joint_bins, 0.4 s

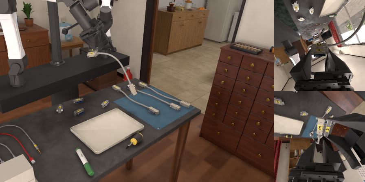R joints 43 -3 96 51 89 30, 307 -30 289, 41 42 -81, -31 90 31, 24. L joints 47 -24 141 -5 66 -30, 275 1 254, 28 -89 -35, 93 17 33, 54. Camera 1087 -762 617, -51 73 -46, 79 60 8

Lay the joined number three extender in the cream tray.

128 138 139 111 128 131 83 128 128 128 128 128 128 150
